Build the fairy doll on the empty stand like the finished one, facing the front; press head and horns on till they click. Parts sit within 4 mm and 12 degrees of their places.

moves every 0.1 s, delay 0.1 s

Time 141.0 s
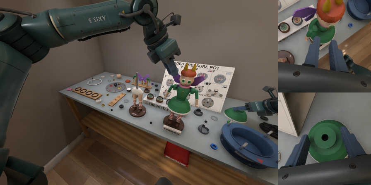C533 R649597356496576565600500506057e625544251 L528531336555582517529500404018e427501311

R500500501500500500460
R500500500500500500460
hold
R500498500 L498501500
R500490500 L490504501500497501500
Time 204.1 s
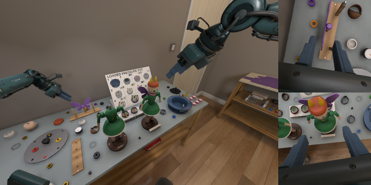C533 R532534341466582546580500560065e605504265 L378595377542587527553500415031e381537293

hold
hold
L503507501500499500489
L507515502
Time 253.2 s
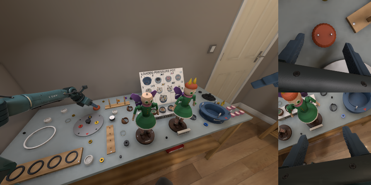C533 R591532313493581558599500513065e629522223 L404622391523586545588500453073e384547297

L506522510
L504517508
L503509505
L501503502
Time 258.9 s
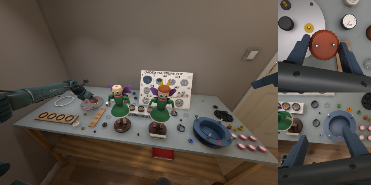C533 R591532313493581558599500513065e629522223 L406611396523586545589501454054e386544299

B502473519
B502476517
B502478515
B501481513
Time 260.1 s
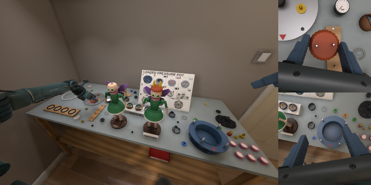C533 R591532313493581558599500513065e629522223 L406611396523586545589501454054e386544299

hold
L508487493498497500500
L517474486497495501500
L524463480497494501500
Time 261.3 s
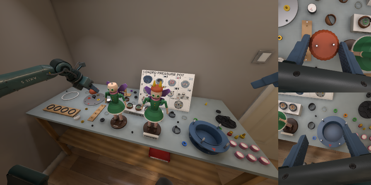C533 R591532313493581558599500513065e629522223 L425573374522584550591500459054e374535283

L523457470502499499500
L528460471498496500500e504486505
L533465472496495501500e510478513
L540472473494498502500e515477520
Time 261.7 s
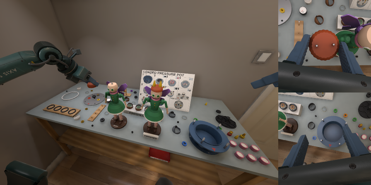C533 R591532313493581558599500513065e629522223 L434555361523582553592500460054e373532280

L545481475494503502500e518477522
L545490479495508502500e518482521
L539496484497510501500
L524500491499507500500
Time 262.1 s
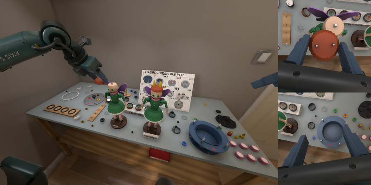C533 R591532313493581558599500513065e629522223 L452546351521586546591500458054e380523288

L509500497500503500500
hold
hold
hold
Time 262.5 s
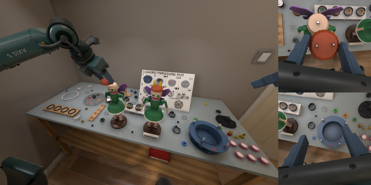C533 R591531313493581558599500513065e629522223 L458546349524587544588500452054e382521291

hold
hold
L500500501
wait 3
L500502507
L502504515500501499500
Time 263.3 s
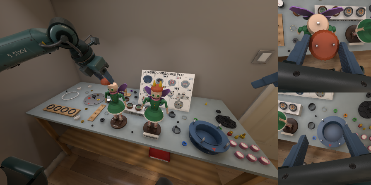C533 R591531313493581558599500513065e629522223 L458546349524587544588500452054e382521291

L503506525501502499500
L503507529
L502509523501501500500
L502510512
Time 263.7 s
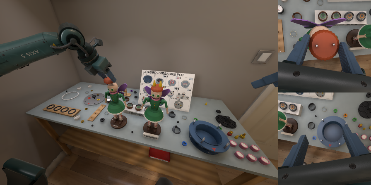C533 R591531313493581558599500513065e629522223 L459548358525586544587500450054e385522295

L501506504
L500502501
hold
hold
L500501500
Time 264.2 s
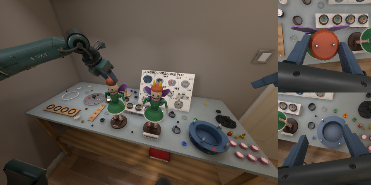C533 R591531313493581558599500513065e629522223 L459551361526586544587500450054e386522296

L500502500
L500503500500500499500
L500504500
L500505500
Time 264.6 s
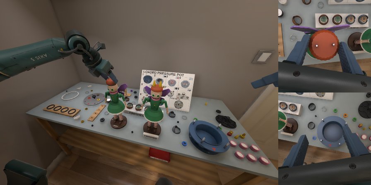C533 R591531313493581558599500513065e629522223 L459552361526586544587499450054e385523296

L500506500
L500505500
L500504500
L500503500
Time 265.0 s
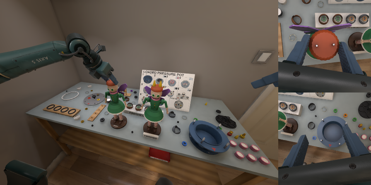C533 R591531313493581558599500513065e629522223 L459554361526586544587499450054e385524296

hold
hold
R500500500500500500460 L500502500500500500513
R500500500500500500460
R500500500500500500465
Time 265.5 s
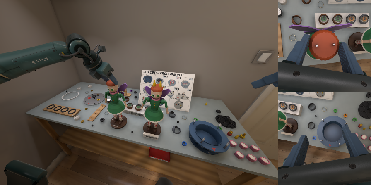C533 R591531313493581558599500513059e629522223 L459555361526585545587499450059e385524296

hold
hold
hold
hold
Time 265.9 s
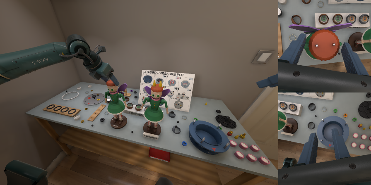C533 R591531313493581558599500513024e629522223 L459555361526585545587499450067e385524295

hold
R503505501 L499496499
R509515502499499500500 L496490496
R518528502 L494482492
R526539503499498500500 L492476487
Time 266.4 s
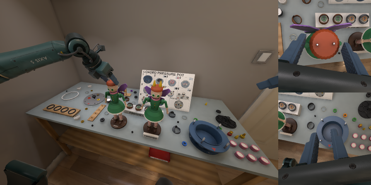C533 R593534314492581558599500513024e629523222 L459553361526585545587499450067e385524295

R530545504498498500500 L487477486500499501500
R531547505498498500500 L480485487498497501500
R531547505498498500500 L470499490496495502500
R531548504499497499500 L460515493494492503500
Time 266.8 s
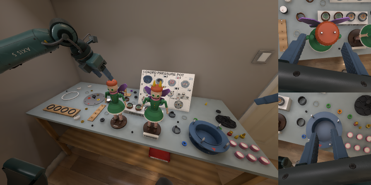C533 R604552315491583556599500516024e631532217 L453545356525586545587500452067e382523291

R531548504499497499500 L455526496493490504500
R531547504498498499500 L454530497493489503500
R531547505498498500500 L454530497492489503500
R531547505498498500500 L453530496492490503500
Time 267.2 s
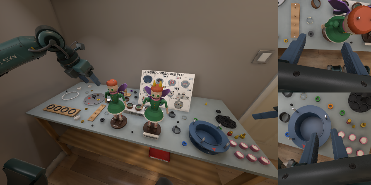C533 R618572317489584553598500520024e631537213 L436553353516591539593500463067e375529284

R531547504499498499500 L458526496493491503500
R531547504499498499500e500500510 L468520497495493502500
R530547504498498499500e500499515 L480513499497495501500
R530546505498498499500e500499519
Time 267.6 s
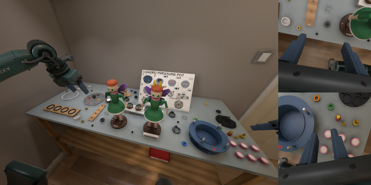C533 R631593318488585551597500524024e631539216 L419564351508595531597500476067e371534277

R525543506e500501522
R518538509499499500500
R509531510
R502522509 L500500500
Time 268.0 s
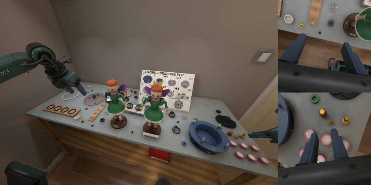C533 R641611321487587548597500526024e631539225 L417566351507595531598500478067e371535276

R499512506
hold
hold
L500500500499500500500
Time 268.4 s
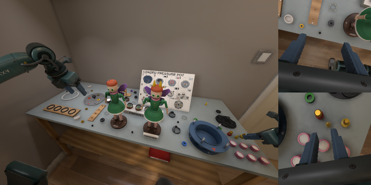C533 R641617324487587548596500526024e631540230 L417566351507595531597500478067e371535276

R500500500
hold
R501504502500499500505
R502511504
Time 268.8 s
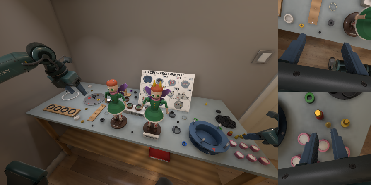C533 R641617324487587548596500526024e631540230 L417566351507595530597500478067e371535276

R502519508501500499500
R501525512
R499524513500500500500
R498518511
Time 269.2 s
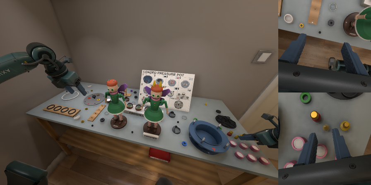C533 R642624327487586549596499527029e630543235 L417566351507595530597500478067e371535276

R498510507
R499504503
hold
hold
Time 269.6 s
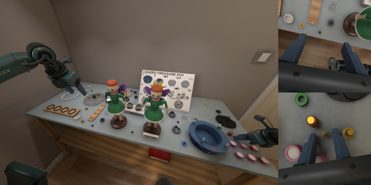C533 R641629330487587548596500527029e628545240 L417566351507595530597500478067e371535276

hold
R500502500
R499503501
R499503501
R500503500
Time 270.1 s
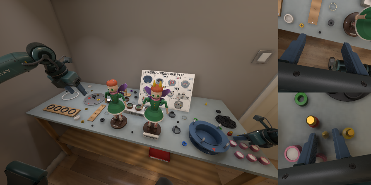C533 R641630330487587548596500527029e628546241 L417566351507595530597500478067e371535276

R500504500
R500504500
R500503500
R500504500
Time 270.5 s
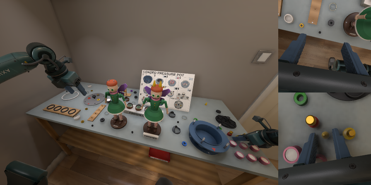C533 R641631330487586548596500527029e628546241 L417566351507595530597500478067e371535276

R500500500
hold
hold
hold
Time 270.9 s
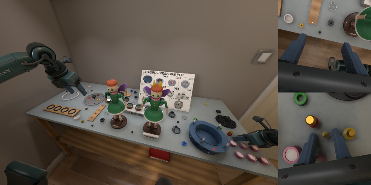C533 R641631330487587548596500527029e628546241 L417566351507595530597500478067e371535276

hold
hold
R500499500
R500498500
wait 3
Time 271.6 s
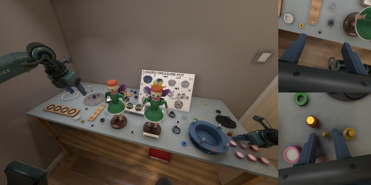C533 R641631330487587548596500527029e628546241 L417566351507595530597500478067e371535276

R500500500500500500471
hold
hold
hold
hold
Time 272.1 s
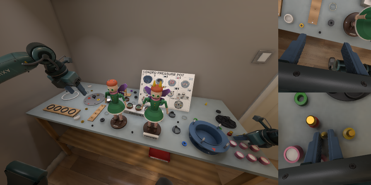C533 R641631330487587548596500527013e628546241 L417566351507595530597500478067e371535276

hold
R500497500
R500490500
R495480500499500500500
R485470500498498500500
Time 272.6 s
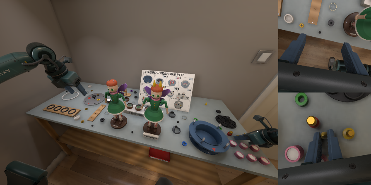C533 R641629330487587548596500527012e628545240 L417566351507595530597500478067e371535276

R475463501497497500500
R468460502497496499500
R464461502497496499500
R461463503497497500500
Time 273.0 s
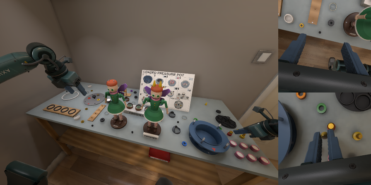C533 R632615331486588545595500530012e629538236 L417566351507595530597500478067e371535276

R459466504
R456469506501501501500e498485503
R453473508503504501500
R452477509505506501500
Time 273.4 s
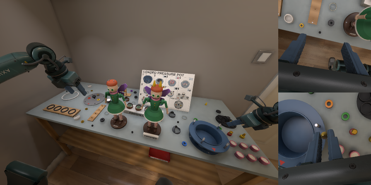C533 R615600332485589543595500532012e629532236 L417566351507595530597500478067e371535276

R452479509505507502500
R452478511505507502500
R454474512502505501500e491482521
R458469513498501500500e487477526
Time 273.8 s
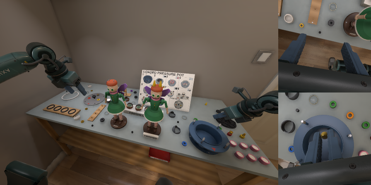C533 R595590336488585551597500523012e627527240 L417565351507595530597500478067e371535277

R462464511497497500500e486477524
R465460508498496500500e487479518
R470462505499496500500e489482512
R477470503500496500500e491486508
